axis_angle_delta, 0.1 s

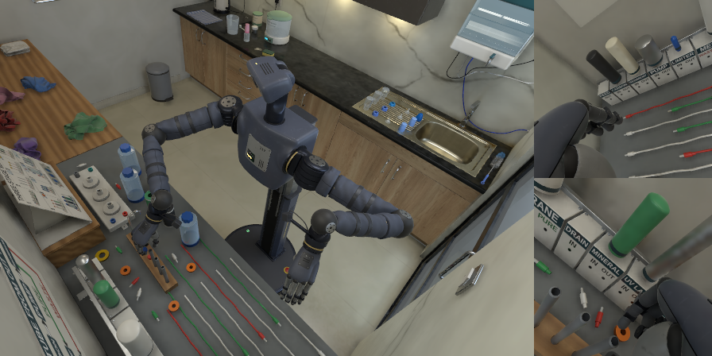R 600 -55 1014, 0 0 -100, 99 11 0, 15, tips 15 25 124, 15 68 125, 6 43 74, -10 40 66, -21 39 60. L 360 430 1211, 0 0 -100, -94 -34 0, 96, tips 15 12 123, 21 -106 124, 4 -106 125, -13 -107 122, -28 -104 102. Base. Camera 743 583 2079, -52 -43 -74, -72 69 11

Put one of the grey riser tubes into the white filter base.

right position: -0.1 0.0 -1.8; thumb: 0.0 0.0 0.0; index: 0.0 0.0 0.0; middle: 0.0 0.0 0.0; ring: 0.0 0.0 0.0; little: 0.0 0.0 0.0
left position: 0.0 0.0 0.0
base: 0.0 0.0 0.0
